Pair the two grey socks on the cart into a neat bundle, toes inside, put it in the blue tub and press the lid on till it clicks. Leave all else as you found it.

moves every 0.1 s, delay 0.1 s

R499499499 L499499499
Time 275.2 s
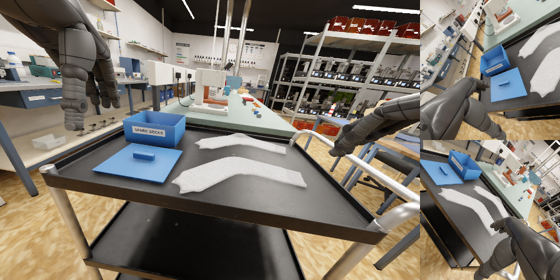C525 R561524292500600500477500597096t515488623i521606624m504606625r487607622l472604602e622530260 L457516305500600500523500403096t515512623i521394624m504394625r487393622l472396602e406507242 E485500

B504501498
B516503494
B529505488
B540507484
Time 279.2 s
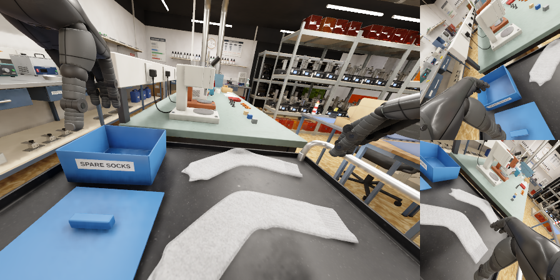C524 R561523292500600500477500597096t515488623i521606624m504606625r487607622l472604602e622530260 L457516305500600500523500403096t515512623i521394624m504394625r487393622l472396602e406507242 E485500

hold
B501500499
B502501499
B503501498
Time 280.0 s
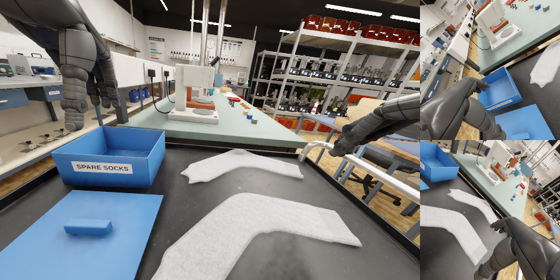C525 R561524292500600500477500597096t515488623i521606624m504606625r487607622l472604602e622530260 L457516306500600500523500403096t515512623i521394624m504394625r487393622l472396602e406507242 E485500

B505501498
B504500498
B504500499
B503501499
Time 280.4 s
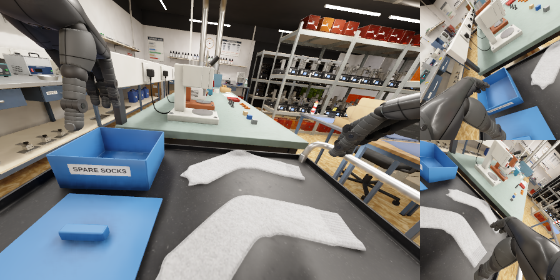C525 R561524292500600500477500597096t515488623i521606624m504606625r487607622l472604602e622530260 L457516306500600500523500403096t515512623i521394624m504394625r487393622l472396602e406507242 E485500

B502501499
hold
hold
hold
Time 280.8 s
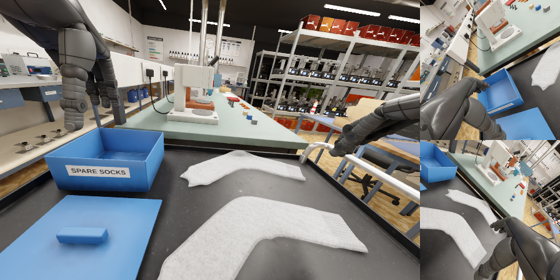C525 R561524292500600500477500597096t515488623i521606624m504606625r487607622l472604602e622530260 L457516305500600500523500403096t515512623i521394624m504394625r487393622l472396602e406507242 E485500

hold
hold
R499498498 L499498498
R500492497501500500500e500494499 L500491496501500500500e501496501
R500483495e500486497 L500482495e503489499
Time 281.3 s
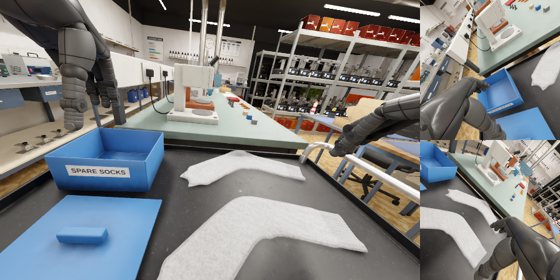C524 R561524292500600500477500597096t515488623i521606624m504606625r487607622l472604602e622530260 L457516306500600500523500403096t515512623i521394624m504394625r487393622l472396602e406507243 E485500

R500475494e499479497 L501474494e504481497
R500471495501500500500e498477499 L500471495501500500500e506478496
R499471498e497476499 L499470498e506476495
R499476500e498479499 L499477500e505478496
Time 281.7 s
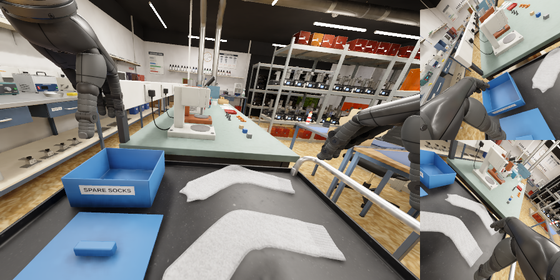C520 R559526300499600502476498597096t515488623i521606624m504606625r487607622l472604602e619534269 L455518313500600502524502403096t515512623i521394624m504394625r487393622l472396602e406512249 E485500

R499478501e499480498 L499479501e504478495
R499478500e499480498 L499479500e504477494
R499478499e498480498 L499478499e504477494
R499479500e498481498 L499479500500500500500e505478495
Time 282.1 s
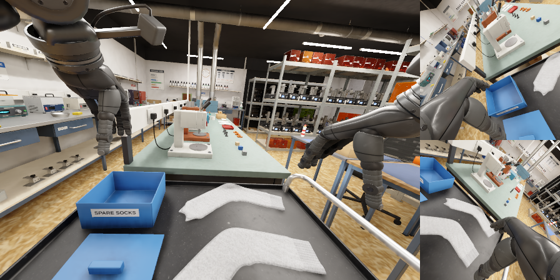C516 R556532311500600501476499597096t515488623i521606624m504606625r487607622l472604602e616541279 L452524323500600501524501403096t515512623i521394624m504394625r487393622l472396602e405517256 E485500

R499480501e498482499 L498482501e505480496
R498483502499500500500e497484499 L498485502499500500500e504482497
R498488502e501486496 L498490502e502485497
R498495502 L499496502e501492500
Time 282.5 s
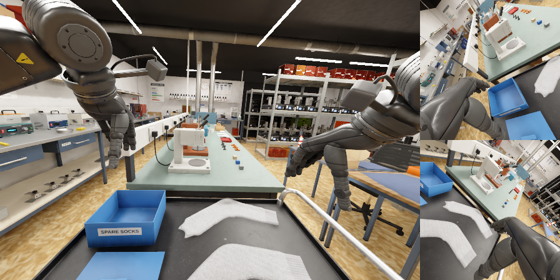C512 R554538320500600500475500597096t515488623i521606624m504606625r487607622l472604602e613546286 L449530332500600500524500403096t515512623i521394624m504394625r487393622l472396602e405521261 E485500

L499501501
hold
R499498499500500500500
L499497497500500500500
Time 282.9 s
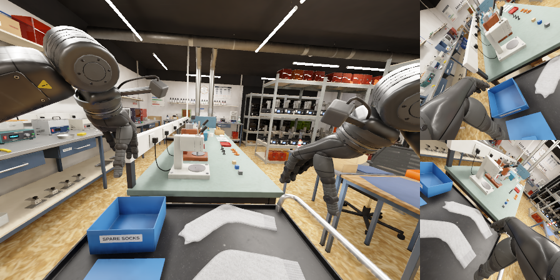C512 R553540322500600500476500597096t515488623i521606624m504606625r487607622l472604602e613547286 L449533334500600500525500403096t515512623i521394624m504394625r487393622l472396602e404523263 E485500

hold
E500507
E499529
L499498499 E499561
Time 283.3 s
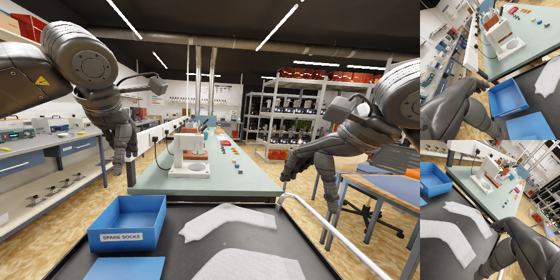C514 R553539322500600500475500597096t515488623i521606624m504606625r487607622l472604602e613546287 L449531334500600500525500403096t515512623i521394624m504394625r487393622l472396602e404522263 E485502

E498593
E498612
E498613
E499595
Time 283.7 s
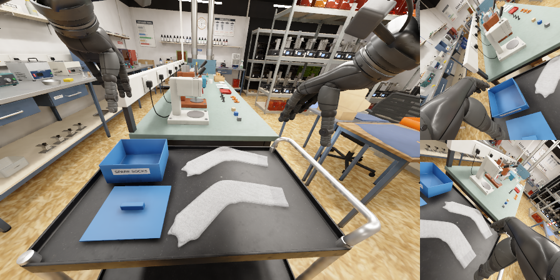C539 R552530324500600500474500597096t515488623i521606624m504606625r487607622l472604602e612537290 L447522335500600500526500403096t515512623i521394624m504394625r487393622l472396602e404513264 E485527

E499563
hold
hold
hold
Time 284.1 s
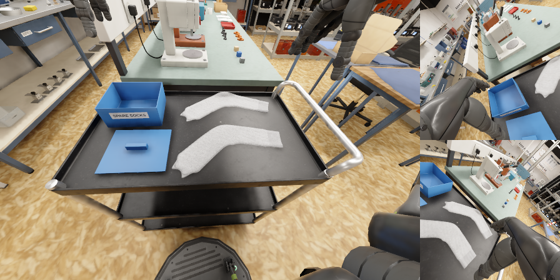C551 R551526327500600500474500597096t515488623i521606624m504606625r487607622l472604602e612533293 L446518337500600500526500403096t515512623i521394624m504394625r487393622l472396602e403509266 E484540

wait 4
R499499498
R497500498499499501500
R493502497497499502500
R489504495496498504500
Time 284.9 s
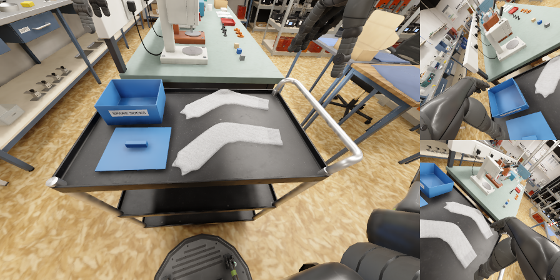C551 R550526327498600498473502596096t515488623i521606624m504606625r487607622l472604602e611533293 L446518337500600500526500403096t515512623i521394624m504394625r487393622l472396602e403509266 E484540

R486505494495497506500e501503500
R483507492493497508500e504501496
R480508489490497510500e503501497
R477509486488497511500e502502498
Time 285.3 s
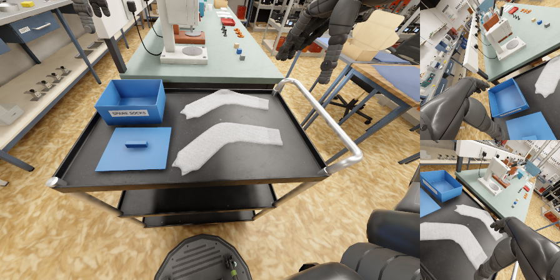C551 R543530323487598487468508595096t515488623i521606624m504606625r487607622l472604602e612534293 L446518337500600500526500403096t515512623i521394624m504394625r487393622l472396602e403509266 E484540

R474509484485498513500e504503497
R472508482482499515500e504502496
R471505479479500517500e505502495
R471503477476501518500e505503495
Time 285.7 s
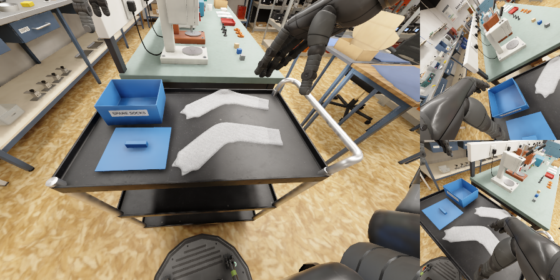C551 R531533315468587463463525590096t515488623i521606624m504606625r487607622l472604602e614534291 L446518337500600500526500403096t515512623i521394624m504394625r487393622l472396602e403509266 E484540

R471498476472502520500e505504495
R471493476468505520500e505504495
R472488479464507521500e505503494
R474482483461509521500e506505494
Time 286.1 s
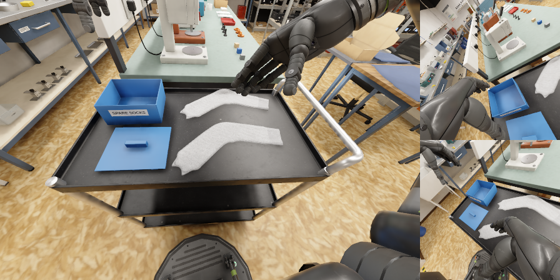C551 R518530305444550434457551575096t515488623i521606624m504606625r487607622l472604602e616535289 L446518337500600500526500403096t515512623i521394624m504394625r487393622l472396602e403509266 E484540

R477476490457512521500e506505493
R481472500453514520500e506505493
R485470512449515520500e506505492
R490471525446517519500e506507493
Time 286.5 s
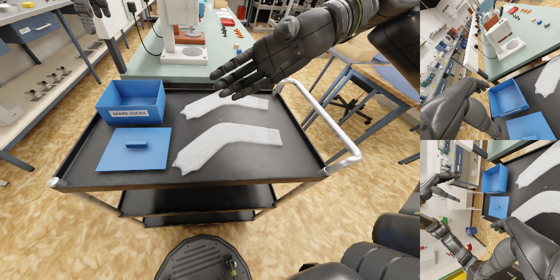C551 R509517305426483435449576539096t515488623i521606624m504606625r487607622l472604602e618538287 L446518337500600500526500403096t515512623i521394624m504394625r487393622l472396602e403509266 E484540

R496475538443519518500e506507492
R502481551440520517500e506506492
R509488563437521518500e505503493 Le500498498
R515494572436522518500e504502494
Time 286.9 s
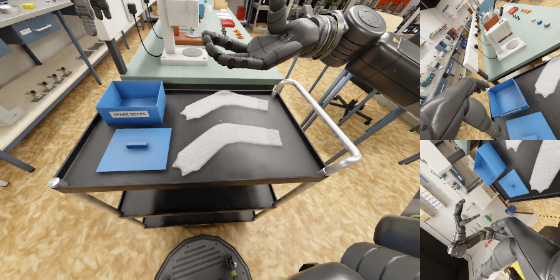C551 R509507329427431498432572488096t515488623i521606624m504606625r487607622l472604602e621540284 L446519338500600500526500403096t515512623i521394624m504394625r487393622l472396602e403509266 E484540

R521499577436523519500e501501498
R525502573439523520500e500498499
R528508564442521521500e499496500
R530515555445520522500
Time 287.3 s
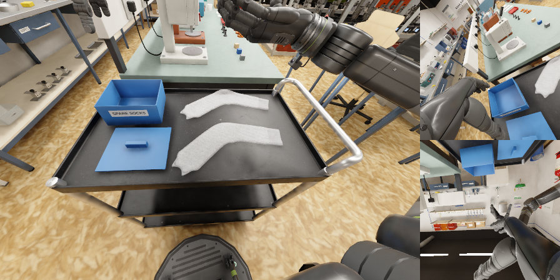C551 R521509362459450576409525468096t515488623i521606624m504606625r487607622l472604602e621539283 L446518337500600500526500403096t515512623i521394624m504394625r487393622l472396602e403508265 E484540

R531522547447520523500
R531528537449520524500
R530533527450521525500e498494501
R529536517453521524500e498494501
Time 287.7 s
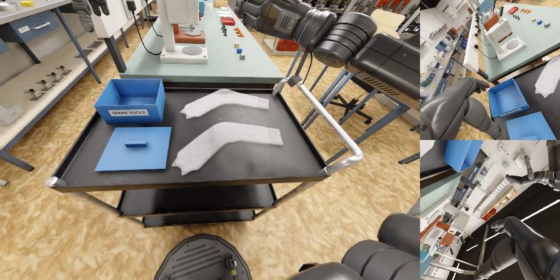C551 R536524380493513599403475496096t515488623i521606624m504606625r487607622l472604602e620536283 L446518337500600500526500403096t515512623i521394624m504394625r487393622l472396602e403508265 E484540

R526536508456521523500e498494501
R522536500459521522500e497494502
R519533494462521520500e497494502
R517531489465521518500e497494502
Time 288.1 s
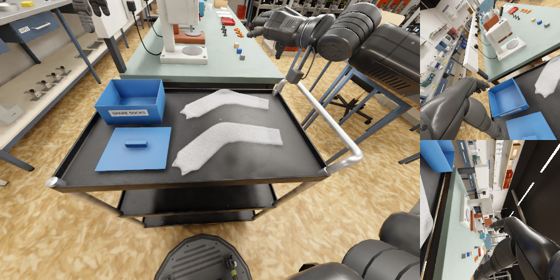C551 R547542381507568573422458546096t515488623i521606624m504606625r487607622l472604602e619534284 L446518337500600500526500403096t515512623i521394624m504394625r487393622l472396602e403508265 E484540

R515528485468520516500e498495501
R513524483471519513500e498495501
R511522481473518511500e497495502
R509517482477517509500
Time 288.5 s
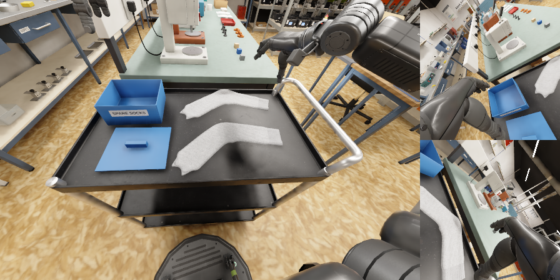C551 R553555373505594535448473581096t515488623i521606624m504606625r487607622l472604602e619533284 L446518337500600500526500403096t515512623i521394624m504394625r487393622l472396602e403508265 E484540

R509513483480515506500
R509510485483513504500
R507506487486511503500
R505504489489509503500
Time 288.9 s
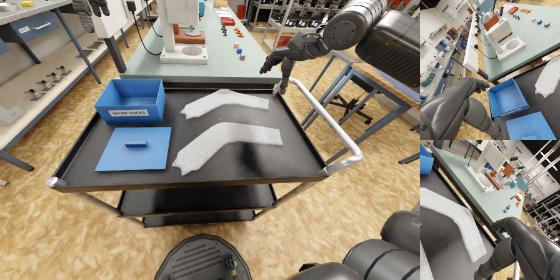C551 R556561366502600509467492594096t515488623i521606624m504606625r487607622l472604602e618532284 L446518337500600500526500403096t515512623i521394624m504394625r487393622l472396602e403508265 E484540

R504503491492507502500
R503502493495504501500
R501500495497502500500
hold
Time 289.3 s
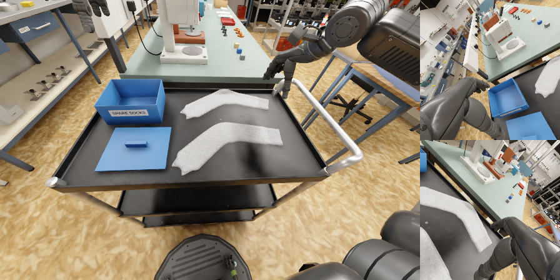C551 R558562363500600500473500596096t515488623i521606624m504606625r487607622l472604602e618531284 L446518337500600500526500403096t515512623i521394624m504394625r487393622l472396602e403508265 E484540

hold
hold
R500499499
hold
R500498498
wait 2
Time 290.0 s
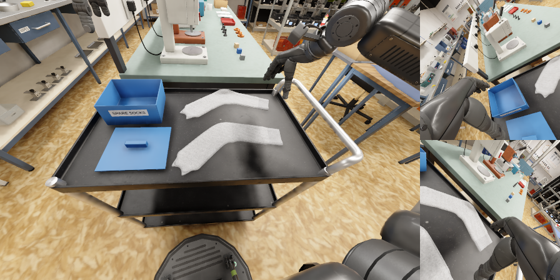C551 R558562363500600500473500596096t515488623i521606624m504606625r487607622l472604602e618531284 L446518337500600500526500403096t515512623i521394624m504394625r487393622l472396602e403508265 E484540

L500500499m500501500r500501500
R499498500t500506501i500494501m500494500r500494500l500496502 L504505501t500494501i500506501m500506500r500506500l500504502
R499499502t500511501i500489501m500488500r500488500l500491504 L509512503t500489501i500511501m500512500r500512500l500509504
R500500504t500511501i500488501m500488500r500488500 L517523507t500489501i500512501m500512500r500512500
R501500505t500512500i500488500m500488500r500488500 L524533510t500488500i500512500m500512500r500512500l500504502
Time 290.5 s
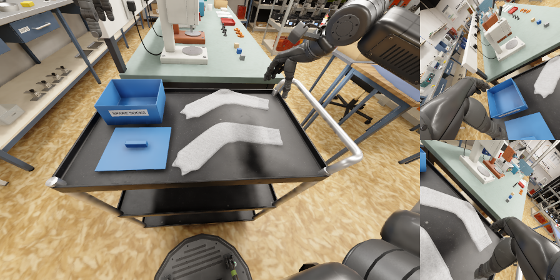C551 R558562364500600500473500596086t515496624i521597626m504598625r488598622l472598605e618531285 L449522339500600500526500403086t515504624i521403626m504402625r488402622l472402605e404510267 E484540

R501499507t500503500i500499500m500499500r500494500l501495503 L529539512t500497500i500501500m500501500r500506500l501505503
R501499508t500513500i500494500m500497500r500494500l501494503 L531540513t500487500i500506500m500503500r500506500l501507503
R500500507t500503500i500499500m500498500r500498500l501493503 L531540513t500497500i500501500m500502500r500502500l500508503
R500500507t500505500i500496500m500495500r500496500 L530540512t500496500i500504500m500505500r500504500
